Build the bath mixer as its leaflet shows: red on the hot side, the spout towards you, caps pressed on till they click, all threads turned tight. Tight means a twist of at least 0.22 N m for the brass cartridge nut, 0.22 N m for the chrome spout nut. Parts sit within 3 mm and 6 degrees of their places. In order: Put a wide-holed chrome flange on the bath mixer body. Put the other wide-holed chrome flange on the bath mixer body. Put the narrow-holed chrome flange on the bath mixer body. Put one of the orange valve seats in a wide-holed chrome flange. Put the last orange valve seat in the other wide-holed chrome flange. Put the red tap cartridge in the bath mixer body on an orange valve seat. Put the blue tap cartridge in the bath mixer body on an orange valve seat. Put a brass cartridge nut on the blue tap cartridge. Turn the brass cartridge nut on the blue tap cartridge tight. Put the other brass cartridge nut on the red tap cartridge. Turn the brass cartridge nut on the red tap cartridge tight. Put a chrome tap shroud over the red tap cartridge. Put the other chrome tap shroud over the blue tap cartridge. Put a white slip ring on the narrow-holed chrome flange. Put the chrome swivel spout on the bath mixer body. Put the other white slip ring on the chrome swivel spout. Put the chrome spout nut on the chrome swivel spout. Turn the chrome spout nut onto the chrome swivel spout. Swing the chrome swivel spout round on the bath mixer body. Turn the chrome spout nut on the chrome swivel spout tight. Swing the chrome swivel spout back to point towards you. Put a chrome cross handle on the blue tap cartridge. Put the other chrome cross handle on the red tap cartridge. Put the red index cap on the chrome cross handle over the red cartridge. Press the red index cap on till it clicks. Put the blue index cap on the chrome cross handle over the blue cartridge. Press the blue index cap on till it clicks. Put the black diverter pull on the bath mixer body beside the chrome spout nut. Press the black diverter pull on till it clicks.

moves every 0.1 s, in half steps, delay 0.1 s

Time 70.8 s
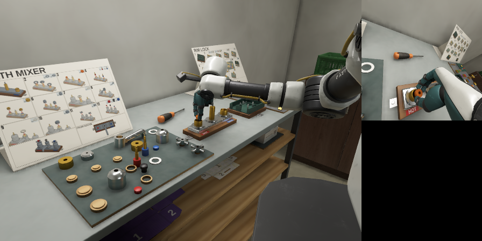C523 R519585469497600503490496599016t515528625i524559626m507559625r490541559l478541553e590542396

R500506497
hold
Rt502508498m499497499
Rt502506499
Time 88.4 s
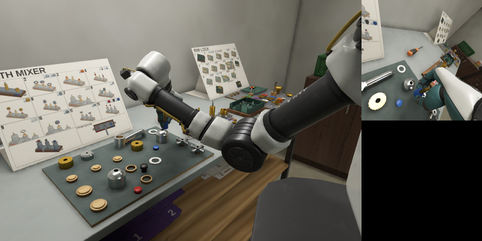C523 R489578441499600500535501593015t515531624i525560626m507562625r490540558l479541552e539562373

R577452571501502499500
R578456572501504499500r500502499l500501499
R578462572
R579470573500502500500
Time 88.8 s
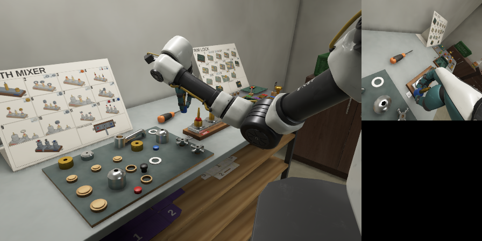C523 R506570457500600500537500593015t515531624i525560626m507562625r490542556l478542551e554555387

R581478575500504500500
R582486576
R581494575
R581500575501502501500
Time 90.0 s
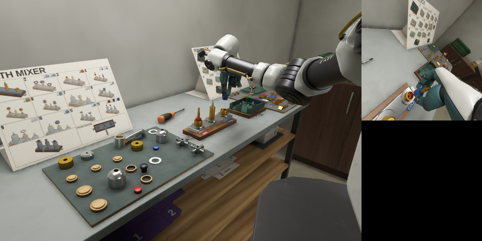C523 R548573498499600499542501591015t515531625i525560626m507562625r490543556l478542551e575535403

hold
hold
hold
hold
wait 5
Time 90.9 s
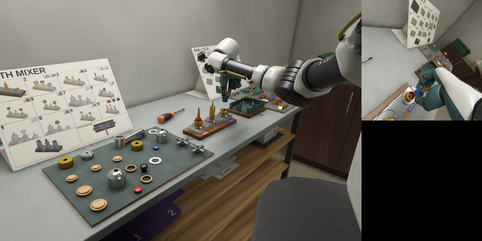C523 R548575498500600500541500591015t515531625i525560626m507562625r490543556l478542551e575536403

hold
R501494493
hold
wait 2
R501516496
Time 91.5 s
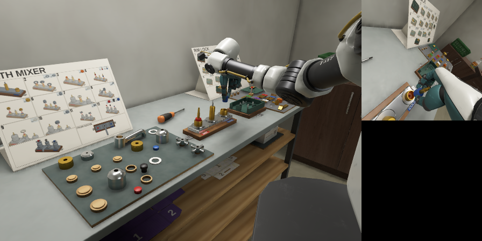C523 R548575498500600500541500591015t515531625i525560626m507562625r490543556l478542551e576536403

R501534499501500501500
R501538499
R503526497
R500520494
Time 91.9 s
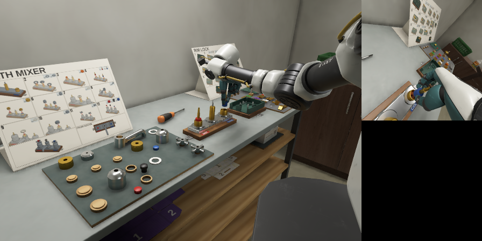C523 R548580498499600500541500591015t515531625i525560626m507562625r490543556l478542551e575538402

R500516494
R501514496
R503514497
R501508496
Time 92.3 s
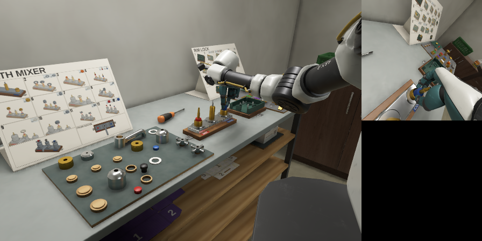C523 R548585498499600500542500591015t516531625i525560626m507562625r490543556l478542551e574540401

Rt501509497i498494498m500496498
Rt500503499i499498499m500499499
Rt500499500i500501500m500501500
Rt500497500i500503500m500503500
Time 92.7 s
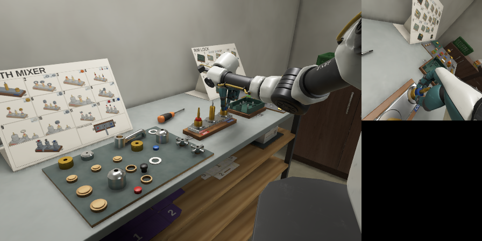C523 R548587498499600500541500591016t516531624i524561626m507562625r490543556l478542551e573540400

R501496496t500496500i500504500m500504500
hold
Rt500499500
Ri500502500m500500501r500498504l500498503
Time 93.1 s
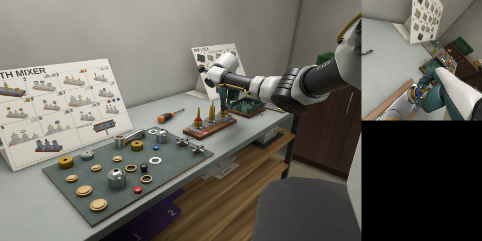C523 R548587498499600500541500591024t515527624i524565626m507566625r490543556l478542551e573540400

Rt500501500r500499504l501497505
Rm500499500r500498507l501497505
Ri499500500l501499504
Rr500500503l500500504
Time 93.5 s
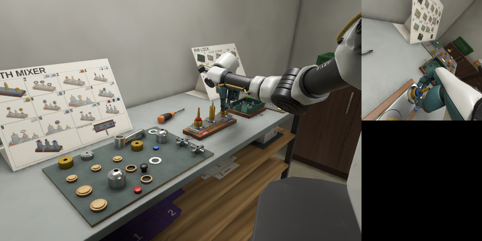C523 R548587498499600500541500591024t515527624i524566626m507566626r490541560l478539555e573540400

Rr500500502
R501492496r500500502
R501472496
R500446494t500495500i500505499m500506500r500500502
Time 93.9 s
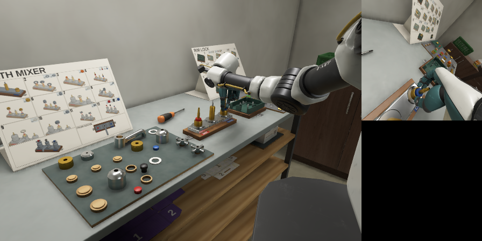C523 R548587498499600500541500591023t515527624i523566626m507566625r490541564l478539559e573540400

R494420492t500488500i500512499m500513500
R484408484500496500500
R456430465500486500500
R426466444500474500500
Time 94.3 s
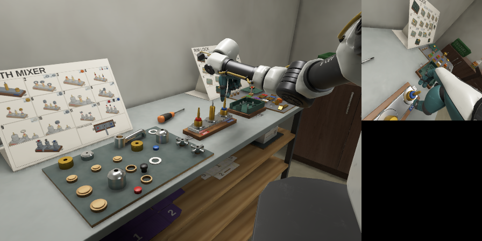C523 R546572497499600501541500591043t515518625i523576625m507576625r490541566l478539559e577535403

R411488434500470500500
R408494434499470499500
R408498434499470499500
R407500432499470501500
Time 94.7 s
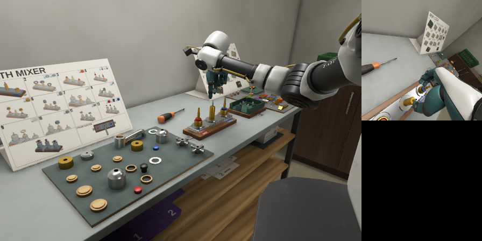C523 R530568485500600501522499598048t515515624i523578625m507579625r490541566l478539559e578538401

R408502434499470501500
R409504435500470500500
R409510435500470500500
R409512435500470500500
